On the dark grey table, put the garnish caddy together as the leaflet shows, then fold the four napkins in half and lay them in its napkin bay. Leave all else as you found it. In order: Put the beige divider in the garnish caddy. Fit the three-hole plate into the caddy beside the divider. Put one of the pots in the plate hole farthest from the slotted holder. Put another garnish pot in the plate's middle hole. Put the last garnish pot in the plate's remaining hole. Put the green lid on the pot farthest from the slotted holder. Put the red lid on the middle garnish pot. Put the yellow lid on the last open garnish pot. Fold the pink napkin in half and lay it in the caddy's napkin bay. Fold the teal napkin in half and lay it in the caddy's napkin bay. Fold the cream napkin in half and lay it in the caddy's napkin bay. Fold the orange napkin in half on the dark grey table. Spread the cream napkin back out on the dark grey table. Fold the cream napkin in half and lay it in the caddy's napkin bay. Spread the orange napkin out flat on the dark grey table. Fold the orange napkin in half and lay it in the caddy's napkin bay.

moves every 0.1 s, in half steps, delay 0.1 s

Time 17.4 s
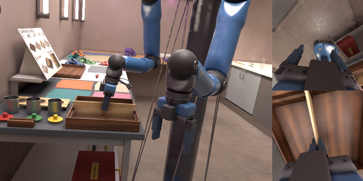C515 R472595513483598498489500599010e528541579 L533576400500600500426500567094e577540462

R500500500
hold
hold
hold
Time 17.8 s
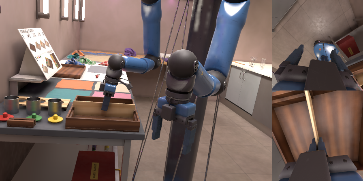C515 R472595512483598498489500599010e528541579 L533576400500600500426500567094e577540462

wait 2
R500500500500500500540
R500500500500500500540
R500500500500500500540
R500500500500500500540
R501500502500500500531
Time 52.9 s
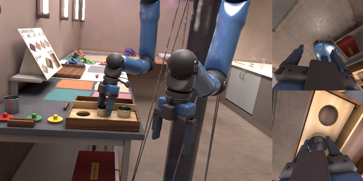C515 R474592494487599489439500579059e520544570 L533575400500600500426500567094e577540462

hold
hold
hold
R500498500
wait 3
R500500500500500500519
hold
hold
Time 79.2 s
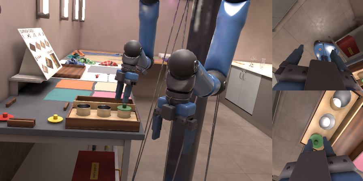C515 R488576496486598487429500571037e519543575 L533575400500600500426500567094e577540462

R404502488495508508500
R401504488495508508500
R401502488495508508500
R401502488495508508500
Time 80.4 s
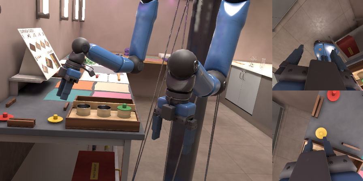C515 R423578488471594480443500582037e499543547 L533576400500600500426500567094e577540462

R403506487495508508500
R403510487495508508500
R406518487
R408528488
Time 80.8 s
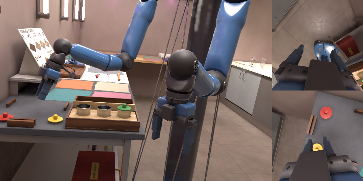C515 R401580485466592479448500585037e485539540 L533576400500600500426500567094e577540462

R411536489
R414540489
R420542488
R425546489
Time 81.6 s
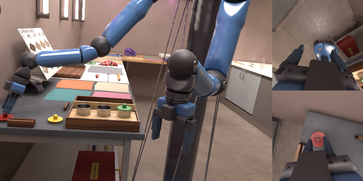C515 R372598482465592479448500585037e460522530 L533576400500600500426500567094e577540462

R500512500
R502508499
R500506500
hold
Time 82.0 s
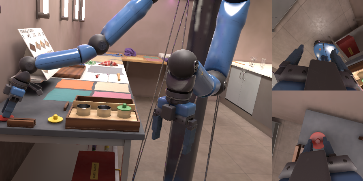C515 R372601482465591479448500585037e459521529 L533576400500600500426500567094e577540462

hold
R502498499
R502498499500502500495
hold
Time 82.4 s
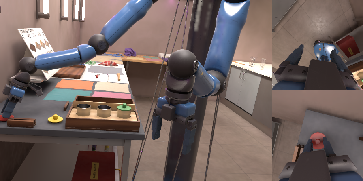C515 R372601482465591479449500586037e459521529 L533576400500600500426500567094e577540462

hold
hold
R500500500500498500495
hold
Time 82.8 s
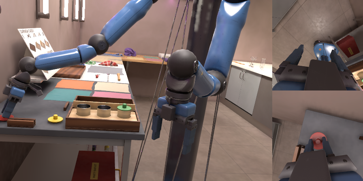C515 R372601482465591479448500586027e459521529 L533576400500600500426500567094e577540462

R501498502500500500495
hold
R500500500500500500495
hold
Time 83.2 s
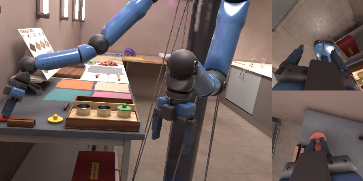C515 R372601482465591479448500585017e459521529 L533576400500600500426500567094e577540462

R500500500500500500495
hold
R500500500500500500495
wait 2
R503486501
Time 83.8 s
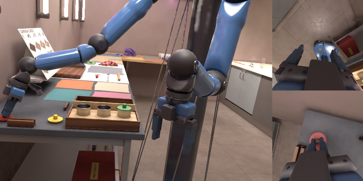C515 R372601482465591479448499585016e459521529 L533576400500600500426500567094e577540462

R503468501500500500504
R504452500
R507438500
R513432502
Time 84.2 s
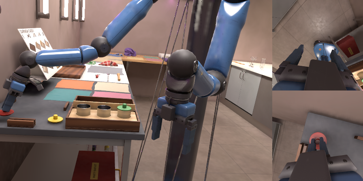C515 R373591482465591479448500586016e463525531 L533576400500600500426500567094e577540462

R518430503
R534444505
R548460506
R559478508
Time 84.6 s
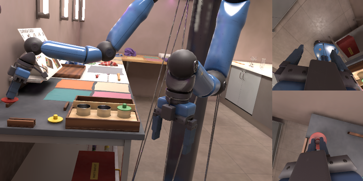C515 R380579483465591479448499585016e470530534 L533576400500600500426500567094e577540462

R566490509
R572498510
R572500510
R571502508
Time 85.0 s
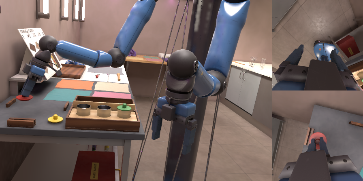C515 R395577485465591479448499585016e483537539 L533576400500600500426500567094e577540462

R573502509
R576502510
R576500510
R576500510
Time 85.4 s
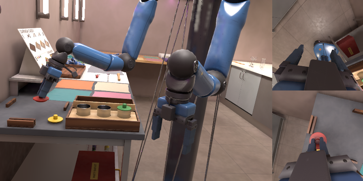C515 R412577487465591479448499585016e495542545 L533576400500600500426500567094e577540462

R579500510
R579500510
R582502511
R583502510
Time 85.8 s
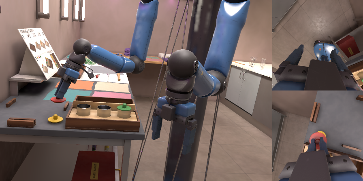C515 R430577489465591479448499586016e508544553 L533576400500600500426500567094e577540462

R583500510
R586500511
R587500512
R587500512
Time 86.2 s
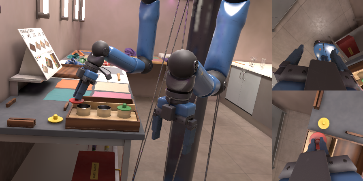C515 R449577491465591479448499586016e518544564 L533576400500600500426500567094e577540462

R589502511
R584502512
R576502510499500498500
R561506507
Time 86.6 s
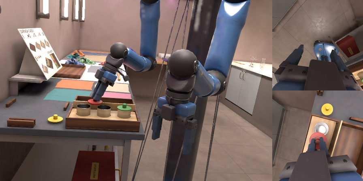C515 R468577494465591479448500586016e522543576 L533576400500600500426500567094e577540462

R541510506
R520512502
R506510499
R500506500
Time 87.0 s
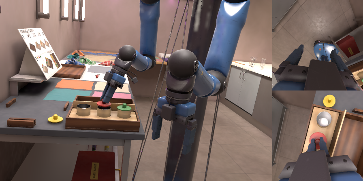C515 R474580494465591479448500586016e521542580 L533576400500600500426500567094e577540462

hold
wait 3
R502500499
R502502499
R500506500
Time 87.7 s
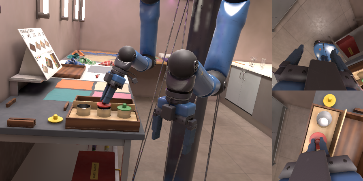C515 R474580494465591479448500586016e521542580 L533576400500600500426500567094e577540462

R500506500
R501506502
R501508502
R500508500
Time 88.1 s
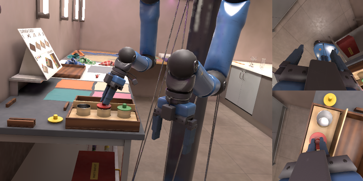C515 R474582494465591479448500586016e521541581 L533576400500600500426500567094e577540462

R500506500
R500504500
R500504500
R500504500
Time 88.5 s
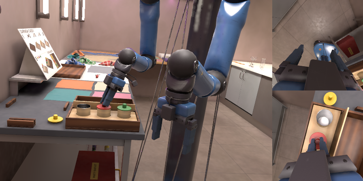C515 R474583494465591479448500586016e521541581 L533576400500600500426500567094e577540462

hold
hold
R500500500
hold
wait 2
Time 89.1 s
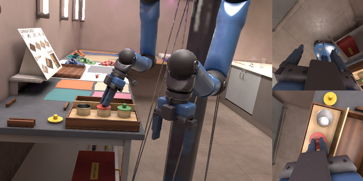C515 R474583494465591479448500586016e521542581 L533576400500600500426500567094e577540462

R500500500500500500522
hold
hold
hold
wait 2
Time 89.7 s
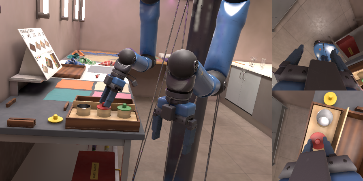C515 R474583494465591479448500586038e521542581 L533576400500600500426500567094e577540462

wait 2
R500488500
R496474500
R476470498501498497500
R452472494504496495500
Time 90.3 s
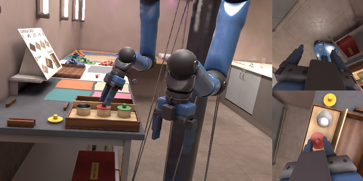C515 R473579494465591479448500585038e522542579 L533576400500600500426500567094e577540462

R429484492506496494500
R415498491506496491500
R408504491506494491500
R407504489506494491500
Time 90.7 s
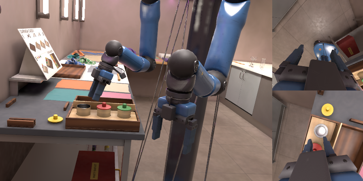C515 R456577493472594481445500583038e517545563 L533576400500600500426500567094e577540462

R408504491506494491500
R409504493507494493500
R410510491507494493500
R417520490506494491500
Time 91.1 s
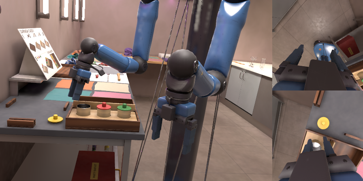C515 R435578491479597485441500581038e503544549 L533576400500600500426500567094e577540462

R435542493505496492500
R456562497
R478566499
R496558500
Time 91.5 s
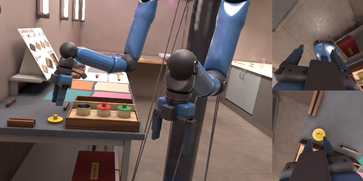C515 R422589489484598487439500579038e495542544 L533576400500600500426500567094e577540462

R503548501
R504538500
R503526501
R500516500
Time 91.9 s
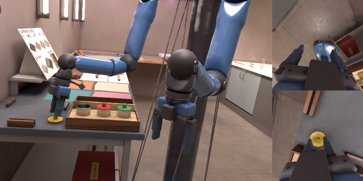C515 R422599489484598487439500579038e496542545 L533576400500600500426500567094e577540462

R500510500
R500508500
hold
hold
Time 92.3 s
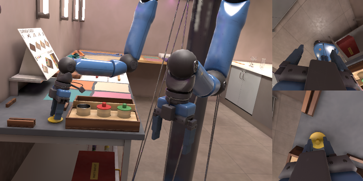C515 R422602489484598487439500579038e496542545 L533576400500600500426500567094e577540462

hold
R500500500500498500500
R500500500500498500495
hold
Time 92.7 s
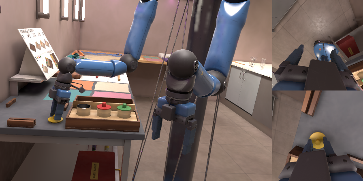C515 R422602489484598487438500579038e496542545 L533576400500600500426500567094e577540462

hold
hold
hold
R502500499500500500495
hold
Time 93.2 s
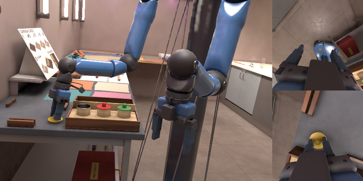C515 R422602489484598487438500579028e496542545 L533576400500600500426500567094e577540462

R501500502500500500495
hold
R500498500500500500495
hold
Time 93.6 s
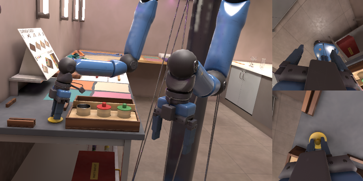C515 R422602489484598487438500579018e496542545 L533576400500600500426500567094e577540462

R500500500500500500495
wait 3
R500500500500500500495
hold
hold
R500486500
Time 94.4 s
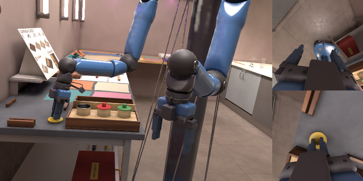C515 R422602489484598487438500579016e496542545 L533576400500600500426500567094e577540462

R500470500
R500452500
R501438502
R503430501
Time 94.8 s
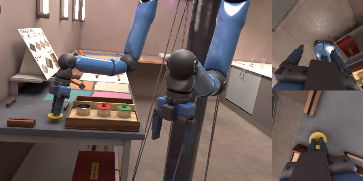C515 R422594489484598487438500579016e496542545 L533576400500600500426500567094e577540462

R510430501
R527442502
R547460504
R564478508
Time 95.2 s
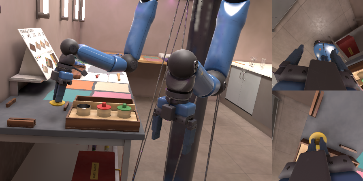C515 R426580490483598487438500579016e498543546 L533576400500600500426500567094e577540462

R575492508
R581500509
R578502509
R564506508
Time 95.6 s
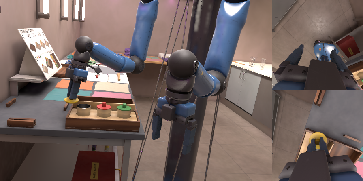C515 R443578491483598487438500579016e509545554 L533576400500600500426500567094e577540462

R545512505
R524512502
R507510500
R500506500
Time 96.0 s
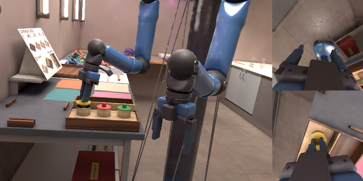C515 R452580492484598487438500579016e512545557 L533576400500600500426500567094e577540462

hold
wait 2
R501500502
R501502502
R500504500
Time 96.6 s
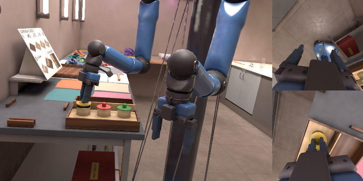C515 R452581492484598487438500579016e513545558 L533576400500600500426500567094e577540462

R500506500
R500506500
R500508500
R500508500
